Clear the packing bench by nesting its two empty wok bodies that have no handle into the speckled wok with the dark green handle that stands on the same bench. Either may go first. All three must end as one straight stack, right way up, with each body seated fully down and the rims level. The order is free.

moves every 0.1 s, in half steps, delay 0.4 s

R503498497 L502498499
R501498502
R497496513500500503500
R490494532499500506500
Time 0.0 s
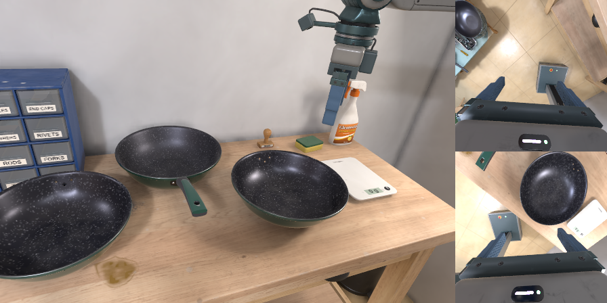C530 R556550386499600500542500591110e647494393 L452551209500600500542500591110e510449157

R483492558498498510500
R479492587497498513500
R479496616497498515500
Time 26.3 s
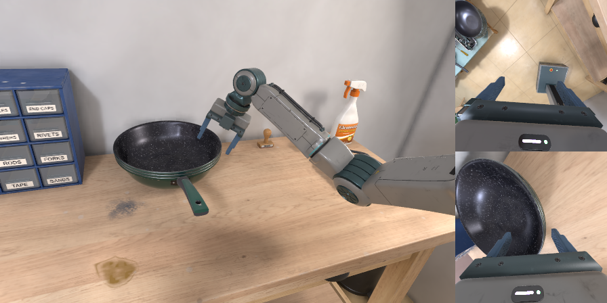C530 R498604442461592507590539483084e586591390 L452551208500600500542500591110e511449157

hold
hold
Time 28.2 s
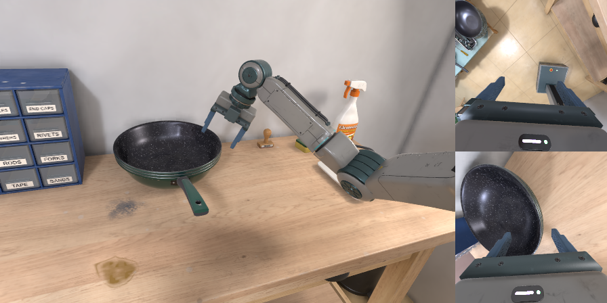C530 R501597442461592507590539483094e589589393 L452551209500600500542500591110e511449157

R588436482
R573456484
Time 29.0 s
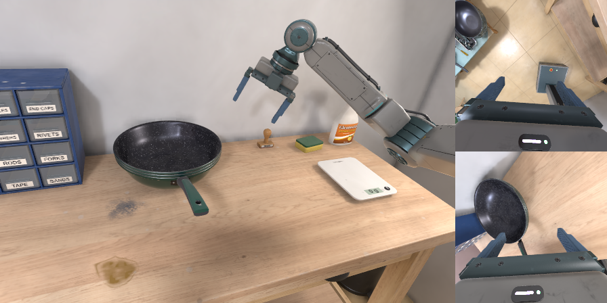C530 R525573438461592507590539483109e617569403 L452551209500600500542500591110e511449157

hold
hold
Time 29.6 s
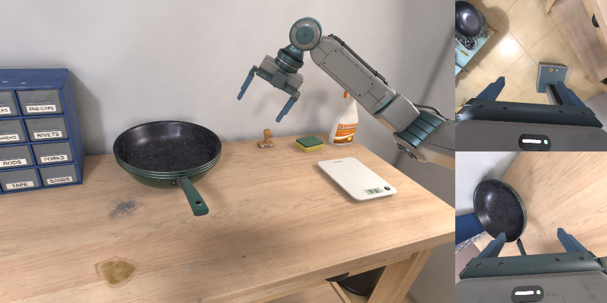C530 R527572438461592507590539482109e620567404 L452551209500600500542500591110e511449157

hold
hold
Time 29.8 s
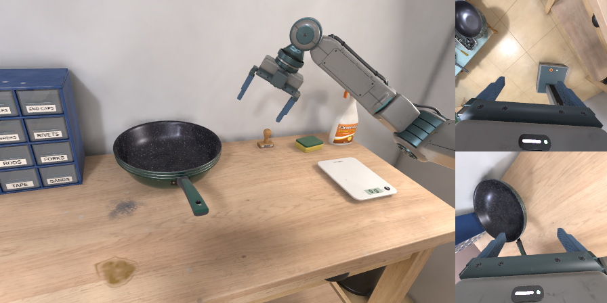C530 R527572437461592507590539482109e620567404 L452551209500600500542500591110e511449157

hold
hold
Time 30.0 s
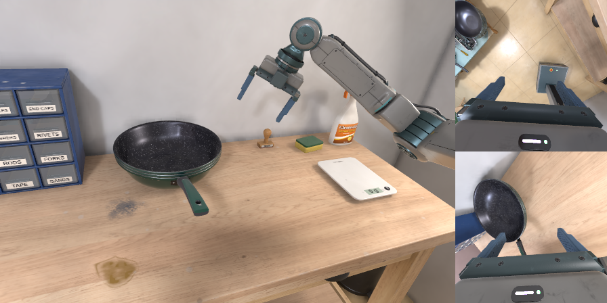C530 R527572437461592507590539482109e620567404 L452551209500600500542500591110e511449157

done
